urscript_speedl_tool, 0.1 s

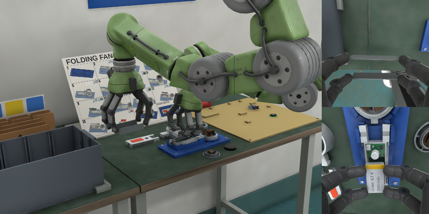R 51 494 1237, -22 98 -1, 52 10 -85, 22, tips 18 -19 130, 18 18 130, -18 19 130, -18 -19 130. L -102 397 1091, 0 100 0, 84 0 55, 75, tips 18 43 146, 18 -48 146, -18 -46 146, -18 46 146. Base. Camera 1327, -1 31 95, 100 3 0

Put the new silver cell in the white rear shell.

speedl(in_tool([0.005, -0.001, 0.007, 0.00, 0.00, 0.00]), a=5) # right
rq_move(241) # right
set_thumb([0.000, 0.000, 0.000]) # right
set_index([0.000, 0.000, 0.000]) # right
set_middle([0.000, 0.000, 0.000]) # right
set_ring([0.000, 0.000, 0.000]) # right
speedl(in_tool([0.000, 0.000, 0.000, 0.00, 0.00, 0.00]), a=5) # left
rq_move(132) # left
set_thumb([0.000, 0.000, 0.000]) # left
set_index([0.000, 0.000, 0.000]) # left
set_middle([0.000, 0.000, 0.000]) # left
set_ring([0.000, 0.000, 0.000]) # left
set_base([0.000, 0.000, 0.00])
